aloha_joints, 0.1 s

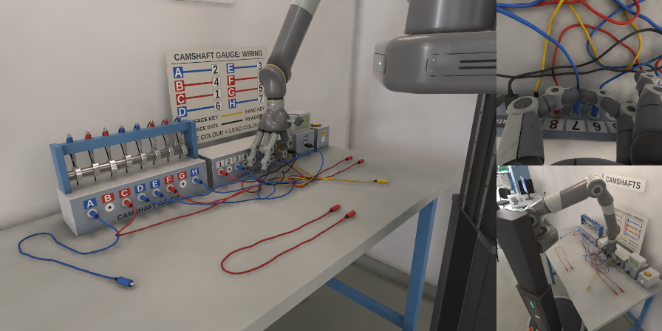R joints 61 62 19 99 -43 32 -89, 426 -367 900, -1 6 -100, 49 87 4, 0, tips 0 -12 159, 30 98 176, 0 9 161, -30 98 176. Torso joints 986. Base. Camera 230 698 1255, 25 -91 -33, -97 -25 -4
[1.069, 1.091, 0.328, 1.725, -0.744, 0.554, -1.556, 0.00, 0.000, -0.012, 0.159, 0.030, 0.098, 0.176, 0.000, 0.009, 0.161, -0.030, 0.098, 0.176, 0.986, 0.000, 0.000, 0.000]

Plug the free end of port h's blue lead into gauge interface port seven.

[1.079, 1.070, 0.318, 1.775, -0.742, 0.433, -1.503, 0.00, 0.000, -0.004, 0.154, 0.030, 0.098, 0.176, 0.000, -0.004, 0.153, -0.030, 0.098, 0.176, 0.986, 0.000, 0.000, 0.000]
